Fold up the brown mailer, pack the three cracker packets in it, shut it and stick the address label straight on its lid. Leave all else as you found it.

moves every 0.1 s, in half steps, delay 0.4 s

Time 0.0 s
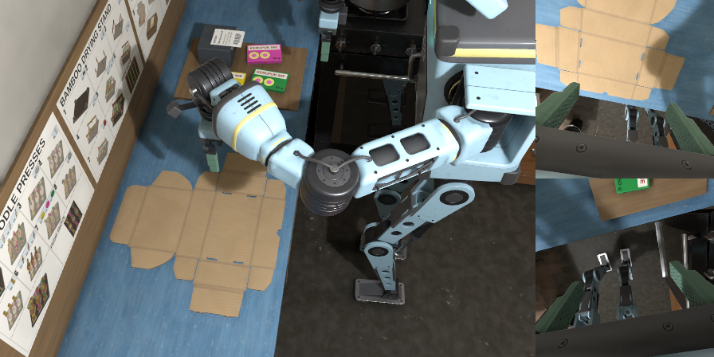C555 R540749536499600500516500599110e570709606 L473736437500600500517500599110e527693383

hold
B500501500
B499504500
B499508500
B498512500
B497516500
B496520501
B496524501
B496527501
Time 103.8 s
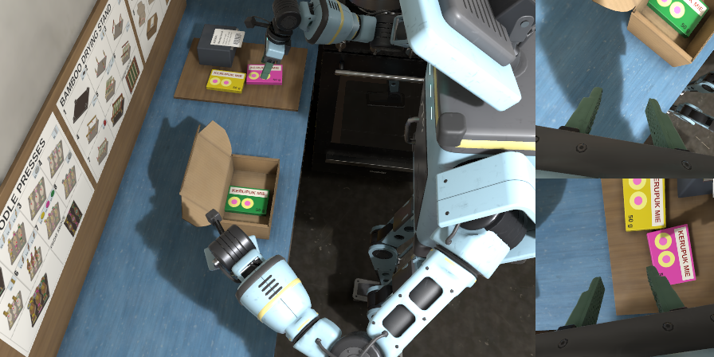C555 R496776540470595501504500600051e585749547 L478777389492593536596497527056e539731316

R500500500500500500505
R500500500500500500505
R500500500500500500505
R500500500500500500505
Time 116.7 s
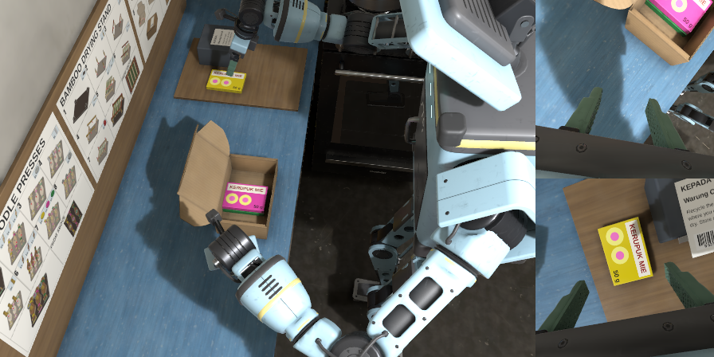C555 R472781553470595507523500597098e565742538 L478777389492593536596497527056e539731316

R480560507
R484554505
R485542503
R490534503
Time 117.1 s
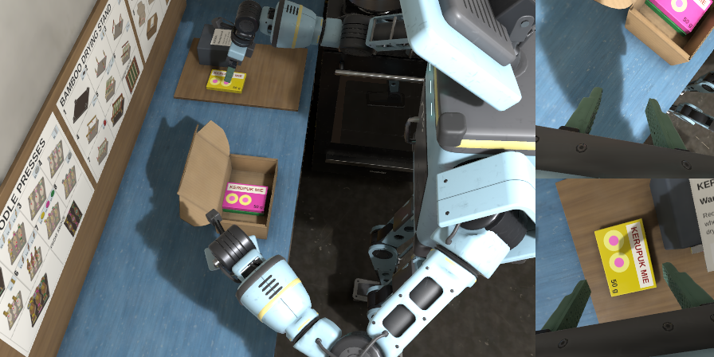C555 R468792555470595505519500598093e560741534 L478777389492593536596497527056e539731316

R496518502
R497506500
hold
hold
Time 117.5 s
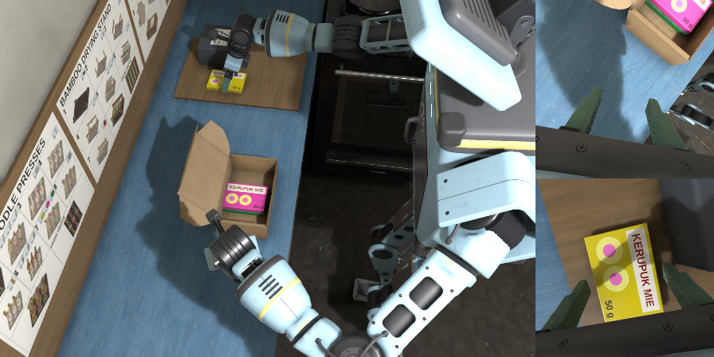C555 R464804556469595506518500598093e554738529 L478777389492593536596497528056e539731316

hold
hold
R502502501500500500495
hold
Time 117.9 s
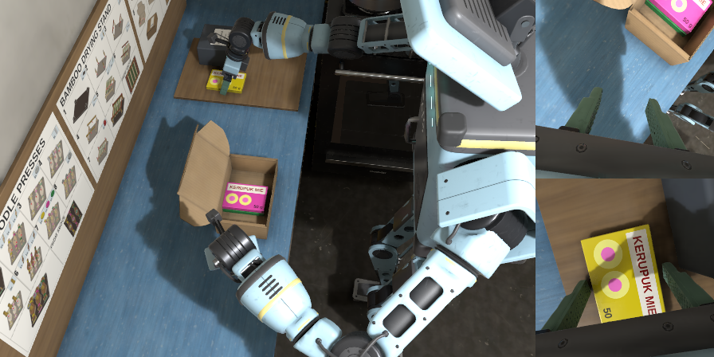C555 R464805556469595506518500598092e553737529 L478777389492593536596497528056e539731316

R502502501500500500495
hold
R500502503501500498495
hold
R500502500500500500495
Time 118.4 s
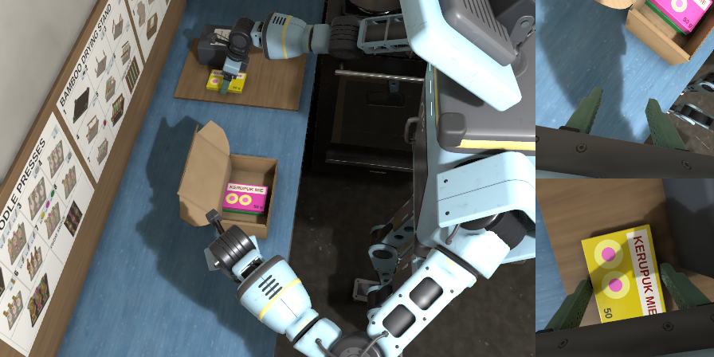C555 R464805556469595505518500598083e553737529 L478777388492593536596497528056e539731316

hold
R500500500501500498495
hold
hold
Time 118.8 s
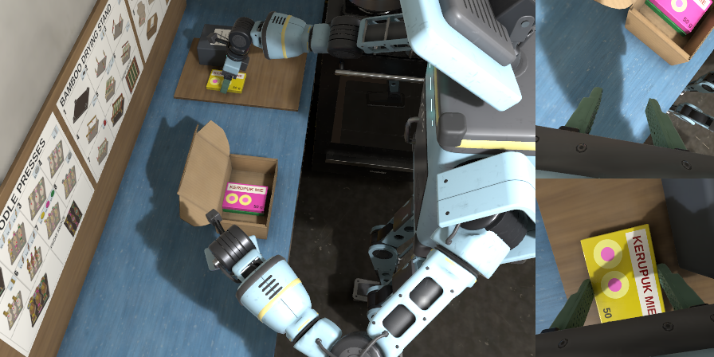C555 R464805556469595505518501598079e553737529 L478777389492593536596497527056e539731316

R499456494500500500500
R501410488
R507386475
R518390456e530508530
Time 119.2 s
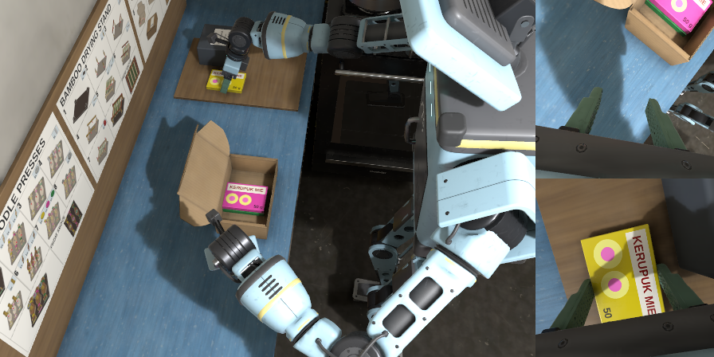C555 R464805556470595506518500598079e553737529 L478777389492593536596497527056e539731316

R532414429500498500500e536520522
R546448404
R554474390
R559490387498498499500
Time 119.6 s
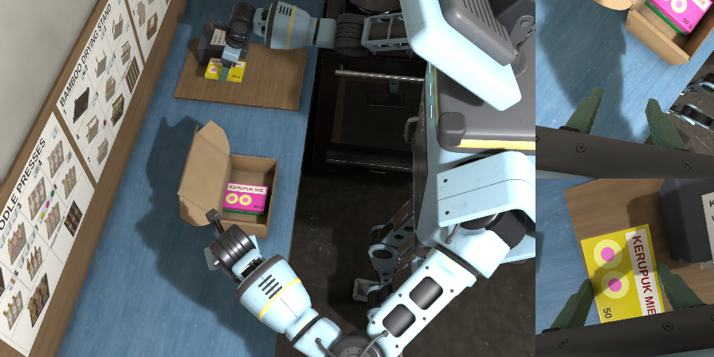C555 R466783551469595506518500598079e559739535 L478777389492593536596497527056e539731316

R557498385
R559500384498498499500
R556500384
R553502382498496499500
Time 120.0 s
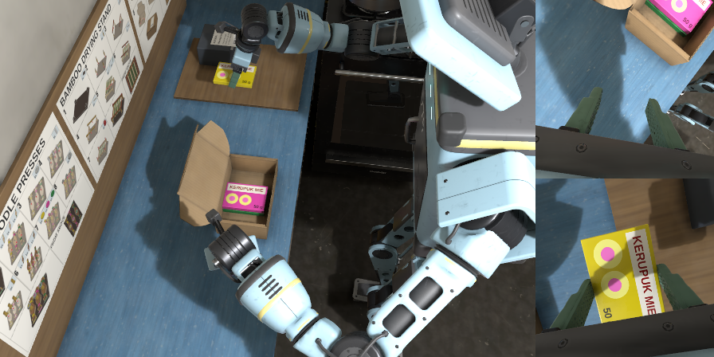C555 R477776529469595506517499599079e568748535 L478777388492593536596497528056e539731316

R541502378
R528504375
R509506373
R493510374
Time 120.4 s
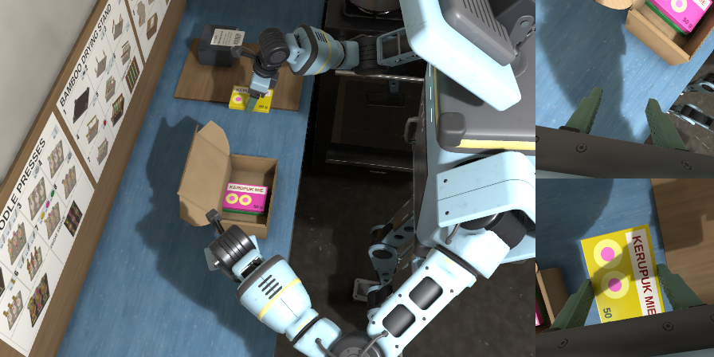C555 R489776504469595505515500599079e572756527 L478777389492593536596497527056e539731316

R482510375
R476510376500498500500
R474512382
R477516392
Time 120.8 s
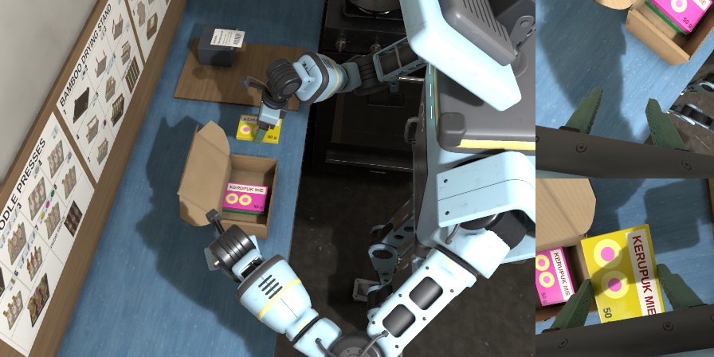C555 R492778477470595505515500599079e567760512 L478777389492593536596497528056e539731316

R478528417
R478544446
R487540475
R495518494
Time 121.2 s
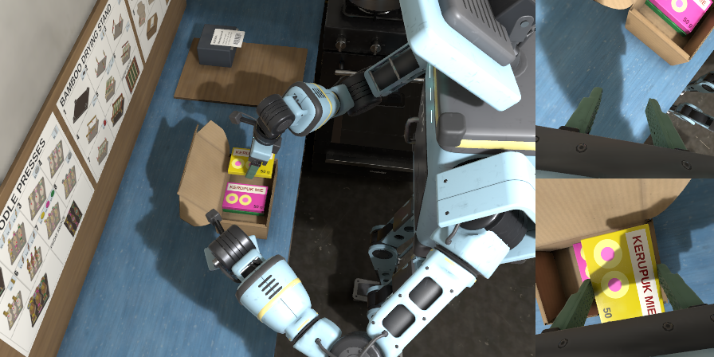C555 R487781451470595505514500599079e559758494 L478777389492593536596497528056e539731316

hold
hold
hold
hold
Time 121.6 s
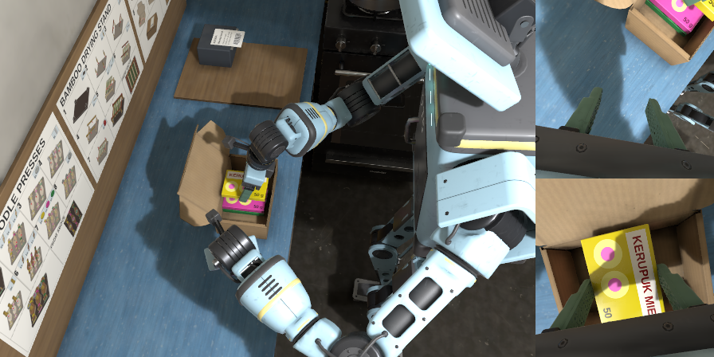C555 R483787444470595505514500599079e558757488 L478777389492593536596497527056e539731316

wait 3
R492528504
R484554505
R488560503500498500500
R494546501
